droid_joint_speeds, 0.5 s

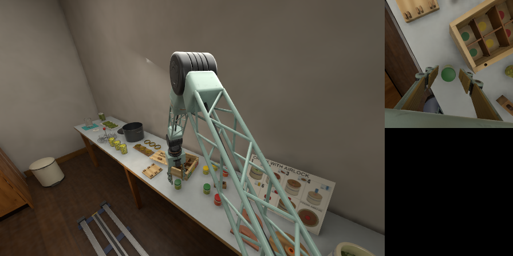R joints -24 48 102 0 30 -1, 744 322 75, 0 0 -100, 42 -91 0, 72. Torso joints 150. Base. Head 0 27. Camera 72 210 830, 89 0 -45, 0 -100 0

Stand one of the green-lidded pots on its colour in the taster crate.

[0.00, 0.00, 0.00, 0.00, 0.00, 0.00, 0.78, 0.000, 0.000, 0.000, 0.000, 0.00, 0.00]
